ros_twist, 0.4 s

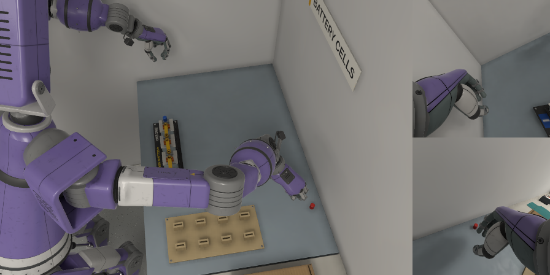R 538 -505 65, 21 -4 -98, -11 -99 1, 28, tips 15 25 124, 24 68 125, 6 68 125, -10 40 66. L 594 123 243, 0 0 -100, -91 42 0, 18, tips 15 -30 124, 23 -63 125, 6 -63 126, -10 -40 66. Base. Camera -60 -689 1179, 42 39 -82, 64 -77 -4

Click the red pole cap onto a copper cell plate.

right_twist: {linear: {x: 0.014, y: -0.142, z: -0.030}, angular: {x: 0.03, y: -0.07, z: -0.27}}
right_gripper: {position: 0.028}
right_thumb: {thumb_x: 0.000, thumb_y: 0.000, thumb_z: 0.000}
right_index: {index_x: 0.000, index_y: 0.000, index_z: 0.000}
right_middle: {middle_x: 0.000, middle_y: 0.000, middle_z: 0.000}
right_ring: {ring_x: 0.000, ring_y: 0.000, ring_z: 0.000}
left_twist: {linear: {x: 0.000, y: 0.000, z: 0.000}, angular: {x: 0.00, y: 0.00, z: 0.00}}
left_gripper: {position: 0.018}
left_thumb: {thumb_x: 0.000, thumb_y: 0.000, thumb_z: 0.000}
left_index: {index_x: 0.000, index_y: 0.000, index_z: 0.000}
left_middle: {middle_x: 0.000, middle_y: 0.000, middle_z: 0.000}
left_ring: {ring_x: 0.000, ring_y: 0.000, ring_z: 0.000}
cmd_vel: {linear: {x: 0.000, y: 0.000}, angular: {z: 0.000}}
